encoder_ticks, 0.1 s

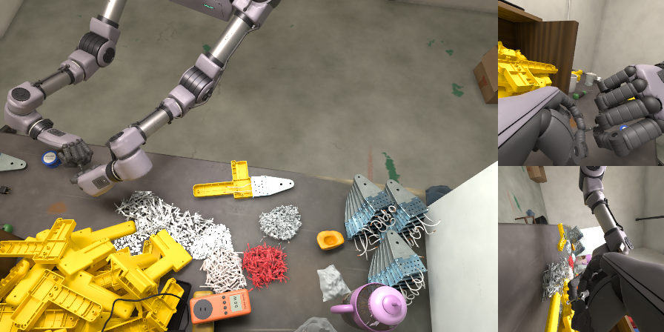R joints 51 3 60 72 -91 -115, 688 -86 132, 53 54 -65, -47 83 31, 4, tips 15 33 108, 22 60 110, 5 43 73, -11 40 65, -27 37 59. L joints 50 -17 54 36 -64 2, 697 -77 112, -15 -72 -68, -95 30 -11, 0, tips 15 -39 108, 21 -51 109, 5 -45 64, -12 -43 57, -28 -40 52. Torso joints 343. Base. Camera 897 546 1132, -40 -15 -91, -42 91 3
2625,2086,2732,2862,1013,737,4,15,33,108,22,60,110,5,43,73,-11,40,65,-27,37,59,2615,1857,2663,2462,1318,2070,0,15,-39,108,21,-51,109,5,-45,64,-12,-43,57,-28,-40,52,343,0,0,2048

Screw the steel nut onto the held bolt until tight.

2518,2102,2858,2927,1191,1008,4,16,33,108,22,60,109,5,43,74,-11,40,66,-27,37,59,2616,1858,2661,2462,1318,2069,0,16,-42,107,21,-48,107,5,-45,64,-12,-43,57,-27,-40,52,343,0,0,2048
